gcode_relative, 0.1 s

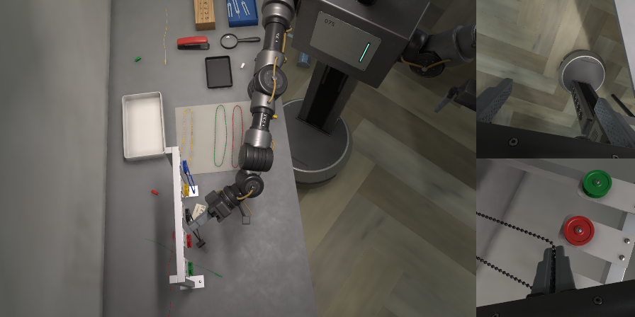R 885 -99 336, 89 -38 -26, 40 38 83, 3. L 300 386 549, 0 0 -100, 0 -100 0, 110. Base. Camera 987 115 1412, -30 -18 -93, -52 85 0

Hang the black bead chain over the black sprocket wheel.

T1 G91 G1 X0.0 Y0.0 Z0.0 A0.0 B0.0 C0.0 S0.2
